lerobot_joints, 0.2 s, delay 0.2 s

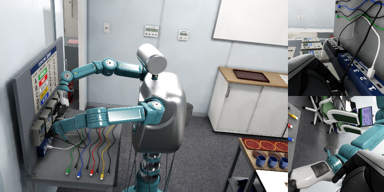R joints 109 -8 -119 41 -12 51 62, 583 147 323, 49 38 -79, -61 79 0, 13, tips 15 27 124, 15 67 126, 6 44 74. L joints 106 33 -134 82 15 8 28, 630 154 182, 69 -2 -72, 4 100 0, 0, tips 16 -38 123, 16 -58 125, 7 -45 63. Torso joints 357. Base. Camera 155 1372 1138, -4 -89 -46, -99 -1 10
{"right_j1.pos": 108.6, "right_j2.pos": -8.2, "right_j3.pos": -119.0, "right_j4.pos": 40.5, "right_j5.pos": -11.6, "right_j6.pos": 51.0, "right_j7.pos": 61.7, "right_grip.pos": 14, "right_thumb_x.pos": 15.4, "right_thumb_y.pos": 26.9, "right_thumb_z.pos": 124.4, "right_index_x.pos": 15.1, "right_index_y.pos": 66.7, "right_index_z.pos": 125.5, "right_middle_x.pos": 6.5, "right_middle_y.pos": 43.7, "right_middle_z.pos": 74.2, "left_j1.pos": 106.3, "left_j2.pos": 33.3, "left_j3.pos": -134.1, "left_j4.pos": 82.3, "left_j5.pos": 15.1, "left_j6.pos": 7.8, "left_j7.pos": 28.3, "left_grip.pos": 0, "left_thumb_x.pos": 16.2, "left_thumb_y.pos": -37.7, "left_thumb_z.pos": 123.5, "left_index_x.pos": 15.9, "left_index_y.pos": -57.8, "left_index_z.pos": 124.6, "left_middle_x.pos": 6.8, "left_middle_y.pos": -44.8, "left_middle_z.pos": 63.4, "t1.pos": 356.6, "forward.pos": 0.0, "left.pos": 0.0, "turn_left.pos": 0.0}

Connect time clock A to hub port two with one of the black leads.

{"right_j1.pos": 108.2, "right_j2.pos": -8.7, "right_j3.pos": -118.9, "right_j4.pos": 39.1, "right_j5.pos": -11.6, "right_j6.pos": 51.8, "right_j7.pos": 61.5, "right_grip.pos": 13, "right_thumb_x.pos": 15.3, "right_thumb_y.pos": 27.0, "right_thumb_z.pos": 124.4, "right_index_x.pos": 15.0, "right_index_y.pos": 66.4, "right_index_z.pos": 125.5, "right_middle_x.pos": 6.4, "right_middle_y.pos": 43.0, "right_middle_z.pos": 73.7, "left_j1.pos": 106.3, "left_j2.pos": 31.2, "left_j3.pos": -135.5, "left_j4.pos": 77.8, "left_j5.pos": 14.9, "left_j6.pos": 11.5, "left_j7.pos": 28.8, "left_grip.pos": 0, "left_thumb_x.pos": 18.6, "left_thumb_y.pos": -66.8, "left_thumb_z.pos": 109.4, "left_index_x.pos": 22.3, "left_index_y.pos": -27.8, "left_index_z.pos": 109.7, "left_middle_x.pos": 6.8, "left_middle_y.pos": -44.8, "left_middle_z.pos": 62.3, "t1.pos": 356.5, "forward.pos": 0.2, "left.pos": 0.0, "turn_left.pos": 0.0}
